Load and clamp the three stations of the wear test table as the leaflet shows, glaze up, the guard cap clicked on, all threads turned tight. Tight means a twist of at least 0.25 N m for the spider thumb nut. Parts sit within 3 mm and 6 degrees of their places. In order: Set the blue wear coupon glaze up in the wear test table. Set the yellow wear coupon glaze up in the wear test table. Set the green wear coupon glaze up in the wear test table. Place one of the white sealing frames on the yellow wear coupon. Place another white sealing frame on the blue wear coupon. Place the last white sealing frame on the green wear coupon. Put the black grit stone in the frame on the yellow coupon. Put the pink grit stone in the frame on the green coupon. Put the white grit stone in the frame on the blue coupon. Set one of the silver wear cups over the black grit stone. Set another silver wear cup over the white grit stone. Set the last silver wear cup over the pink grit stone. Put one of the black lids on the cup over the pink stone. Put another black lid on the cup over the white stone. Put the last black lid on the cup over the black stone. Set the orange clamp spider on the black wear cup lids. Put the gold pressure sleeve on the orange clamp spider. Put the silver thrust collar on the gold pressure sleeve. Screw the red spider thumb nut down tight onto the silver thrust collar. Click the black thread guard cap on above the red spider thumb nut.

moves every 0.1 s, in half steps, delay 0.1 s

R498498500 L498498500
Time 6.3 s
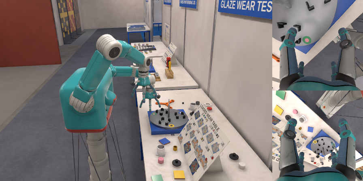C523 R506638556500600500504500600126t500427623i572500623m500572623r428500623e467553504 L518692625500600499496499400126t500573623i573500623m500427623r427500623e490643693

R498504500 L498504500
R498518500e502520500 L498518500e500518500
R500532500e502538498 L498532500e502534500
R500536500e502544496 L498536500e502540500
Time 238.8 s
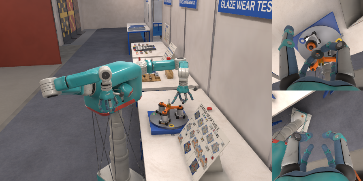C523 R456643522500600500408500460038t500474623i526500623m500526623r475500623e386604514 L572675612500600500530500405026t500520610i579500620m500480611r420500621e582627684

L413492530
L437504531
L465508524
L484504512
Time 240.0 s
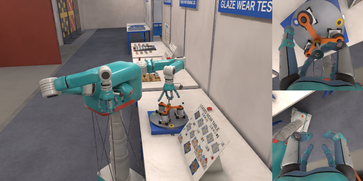C523 R456643522500600500408500460038t500474623i526500623m500526623r475500623e386604514 L552675619500600500530500405026t500520610i579500621m500480611r420500621e582626685

L498508500
L498510500
L498520502
L498530502
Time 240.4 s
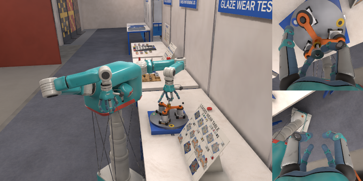C523 R456643522500600500408500460038t500474623i526500623m500526623r475500623e385604514 L552678619500600500530500405026t500520610i579500621m500480611r420500621e582627685

L498534500
L498532500
L498522500
L498512502
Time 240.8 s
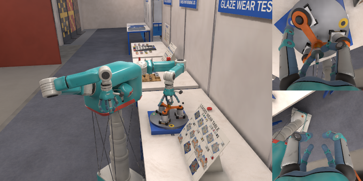C523 R456643522500600500408500460038t500474623i526500623m500526623r475500623e385604514 L552685619500600500530500405026t500520610i579500621m500480611r420500621e582631685

hold
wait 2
Lt500497499m500505498r498500499
Lt500501500m500501500r499500500
Lt500502500m500499500
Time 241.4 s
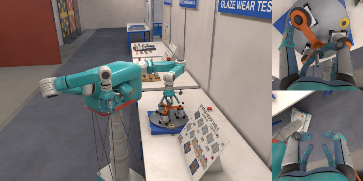C523 R456643522500600500408500460038t500474623i526500623m500526623r475500623e386604514 L552686620500600500530500405026t500520610i579500621m500480610r420500620e582632685

Lt500503500m500497500
Lt500503500m500496500r501500500
Lt500505500i505500497m500495500r496500497
Li510500494r490500493
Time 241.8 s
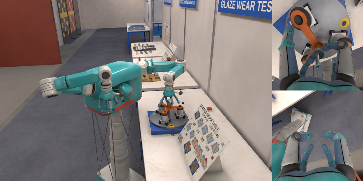C523 R456643522500600500408500460038t500474623i526500623m500526623r475500623e386604514 L552686620500600500530500405033t500523610i579500621m500477611r420500621e582632685

Li511500493r489500493
Lt500501501i509500493r489500492
Li507500495r492500494
L498488500i506500495m500499500
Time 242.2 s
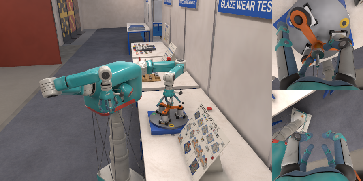C523 R456643522500600500408500460038t500474623i526500623m500526623r475500623e386604514 L552686620500600500530500405040t500527611i590500613m500474611r407500612e582632685

L498468500i505500496
L500450500r498500498
L500442500
L500452502
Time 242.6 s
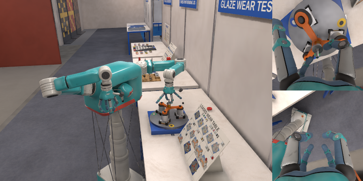C523 R456643522500600500408500460038t500474623i526500623m500526623r475500623e386604514 L552679619500600500530500405041t500527611i596500609m500473611r404500609e582630685

hold
L498496500
hold
hold
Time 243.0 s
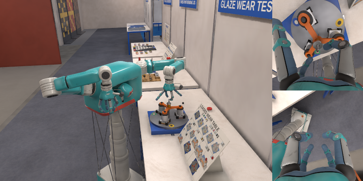C523 R456643522500600500408500460038t500474623i526500623m500526623r475500623e386604514 L552675619500600500530500405041t500527611i596500608m500473611r404500608e582627685

hold
Lt500502502i499500501m500498502r501500501
Lt500511508i493500505m500489509r507500505
Lt500527513i485500511m500472514r515500511
Lt500538509i480500512m500463510r520500512
Lt500531503i483500509m500467503r517500510
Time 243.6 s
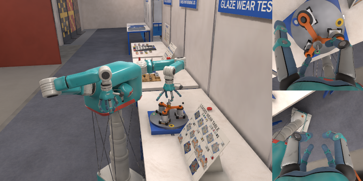C523 R456643522500600500408500460038t500474623i526500623m500526623r475500623e386604514 L552675619500600500530500405064t500539620i590500614m500461620r410500613e582627685

Lt500520499m500480499
Li495500502m500491498
Lm500497499
hold
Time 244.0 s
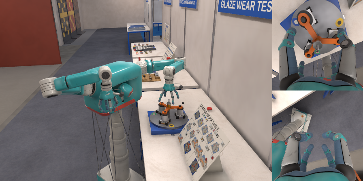C523 R456643522500600500408500460038t500474623i526500623m500526623r475500623e386604514 L552675619500600500530500405126t500572624i573500622m500428624r426500623e582627685

L507500515500498500500t500489500i490500501m500508500r509500500
L523504538500492500500t500488500i487500501m500512500r513500500
L543510562500486500500t500490500i488500500m500511500e492488582
L559514581500480498500t500493499i490500499m500510499r510500499
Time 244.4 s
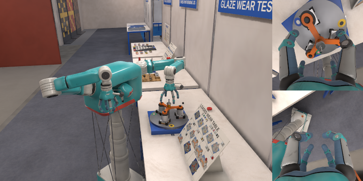C523 R456643522500600500408500460038t500474623i526500623m500526623r475500623e386604514 L554676623500600500532500405115t500564624i565500624m500435624r435500624e582627690

L573518588500474498500t500494500i490500500m500511500r511500500
L582522588500470500500t500495500i489500500m500511500r512500500
L589524584500468500500t500494500i488500500m500512500r512500500
L592526580500466498500t500493500i489500500m500512500r512500500
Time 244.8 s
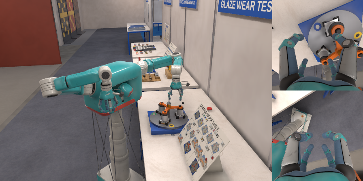C523 R456643522500600500408500460038t500474623i526500623m500526623r475500623e385604514 L570680641500600500550500413094t500556624i552500623m500448623r448500623e577623713

L595530573500464498500t500492500i489500500m500512500r512500500
L597532566500462498500t500492500i490500500m500510500r511500500
L602534561500462498500t500492500i495500500m500505500r505500500
L605536556500462498500t500491500i495500500m500504500r504500500
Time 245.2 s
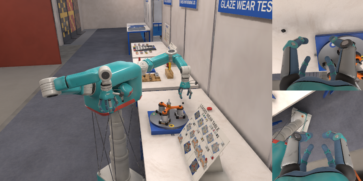C523 R456643522500600500408500460038t500474623i526500623m500526623r475500623e385604514 L591687657501600499571499430072t500547624i539500624m500462623r462500623e570621726

L605540548500462498500t500499499i497500499m500503499r503500499
L607544539500464498500t500496499i490500498m500510498r510500498e517526478
L610548530500466498500t500497500i499500500m500501500r501500500
L611550518499468496500t500494499i495500499m500504499r504500499
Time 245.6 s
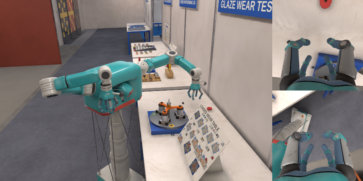C523 R456643523500600500408500460038t500474623i526500623m500526623r475500623e385603514 L614696667501600499588498453060t500541623i533500623m500467623r467500622e571625724

L602554507499472496500t500498500i503500501m500496501r496500501
L589550496500478498500t500497501
L569542488500484498500t500498501
L550532485500488498500i502500500
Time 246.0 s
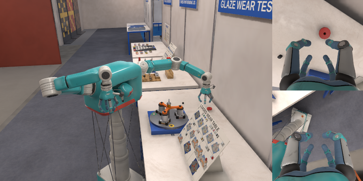C523 R456643522500600500408500460038t500474623i526500623m500526623r475500623e385603514 L637708670502600499596497472056t500536623i532500623m500467623r467500623e578637711

L528518487
L511506493502498498500
hold
hold
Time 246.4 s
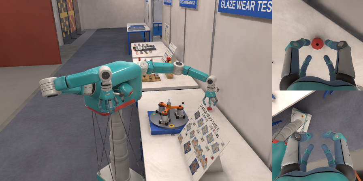C523 R456643522500600500408500460038t500474623i526500623m500526623r475500623e385603514 L644713668503600500597497478055t500534624i534500623m500466623r466500623e580642701

hold
hold
L499516504
L499532506
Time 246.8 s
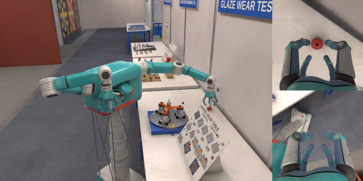C523 R456643522500600500408500460038t500474623i526500623m500526623r475500623e385603514 L644714668504600500597496478055t500534624i534500623m500466623r466500623e580642701

L501534504
L500526502
L498520500
L498514500t500495500i496500500m500504500r504500500
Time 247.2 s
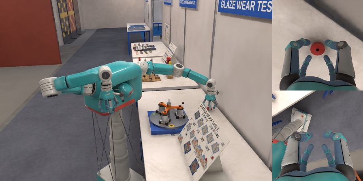C523 R456643522500600500408500460038t500474623i526500623m500526623r475500623e385603514 L645721668504600500597497478055t500534624i534500623m500466623r466500623e580646699

L498508500i495500500m500505500r505500500
L500504500t500498500i498500500m500502500r502500500
Lt500492497i489500497m500511497r511500497
Lt500499500i498500500m500502500r502500500
